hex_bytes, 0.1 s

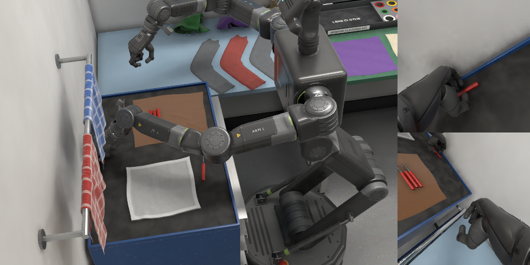R -292 1243 1585, 0 100 0, -84 0 -54, 8, tips 18 30 107, 18 64 108, 7 43 74, -9 40 65, -21 39 59. L -421 1328 1182, -11 99 -2, 97 12 23, 10, tips 18 -30 107, 17 -65 108, 6 -43 74, -10 -40 66, -21 -39 59. Base. Camera 2286, -4 72 70, 100 6 0

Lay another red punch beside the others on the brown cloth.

800800800800800800EA98008008008008008008008008008008008008008008008048108057DE7FC806E65800800800800800800800800800800800800800800800800800800
